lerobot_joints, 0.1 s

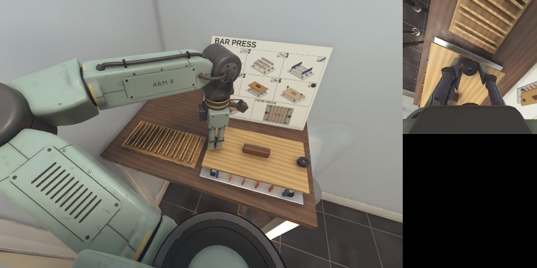R joints -80 112 76 129 -116 -86 -162, 567 59 925, -1 0 -100, 93 36 -1, 38. Torso joints 618. Base. Head 14 50. Camera 231 18 1344, 63 15 -76, 24 -97 0
{"j1.pos": -80.1, "j2.pos": 112.2, "j3.pos": 76.3, "j4.pos": 129.1, "j5.pos": -116.2, "j6.pos": -86.2, "j7.pos": -162.1, "grip.pos": 31, "t1.pos": 618.1, "forward.pos": 0.0, "left.pos": 0.0, "turn_left.pos": 0.0, "pan.pos": 13.7, "tilt.pos": 49.6}

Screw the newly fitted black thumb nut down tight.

{"j1.pos": -80.1, "j2.pos": 112.2, "j3.pos": 76.2, "j4.pos": 129.0, "j5.pos": -116.2, "j6.pos": -86.2, "j7.pos": -162.1, "grip.pos": 20, "t1.pos": 618.1, "forward.pos": -0.1, "left.pos": -0.2, "turn_left.pos": 0.0, "pan.pos": 13.7, "tilt.pos": 49.6}
